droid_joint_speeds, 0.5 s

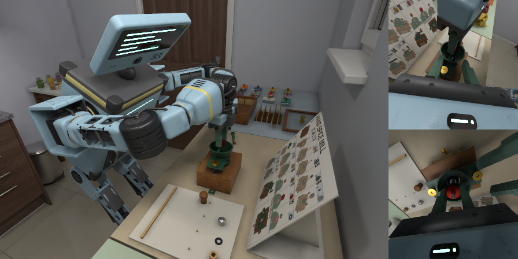R joints 129 10 -83 83 98 -99 -97, 508 4 163, 1 0 -100, 14 99 0, 31. L joints 124 56 -90 120 111 -34 -20, 489 77 187, 23 -83 -51, -96 -26 0, 44. Torso joints 372. Base. Camera 704 -645 577, -37 80 -48, 91 41 -3

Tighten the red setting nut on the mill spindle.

[0.06, 0.00, -0.08, 0.01, 0.05, 0.06, 2.11, 0.79, 0.00, 0.00, 0.00, 0.00, 0.00, 0.00, 0.00, 0.60, 0.001, 0.000, 0.000, 0.000]
